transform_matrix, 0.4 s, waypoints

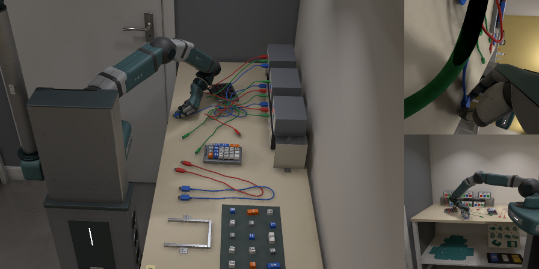R 438 -234 12, -15 76 -63, -98 -19 1, 6, tips 14 32 124, 16 61 125, 6 45 64. Base. Camera -1254 -426 1184, 80 5 -60, 6 -100 0
matrix: 0.113 -0.982 -0.153 0.438 -0.619 -0.190 0.762 -0.234 -0.777 0.008 -0.629 0.012; gripper: 0.006; thumb: 0.014 0.032 0.124; index: 0.016 0.061 0.125; middle: 0.006 0.045 0.064
base: 0.000 0.000 0.000

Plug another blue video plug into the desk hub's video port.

matrix: 0.112 -0.982 -0.152 0.429 -0.617 -0.189 0.764 -0.237 -0.779 0.008 -0.627 0.043; gripper: 0.000; thumb: 0.017 0.045 0.120; index: 0.018 0.048 0.121
base: 0.000 0.000 -0.001
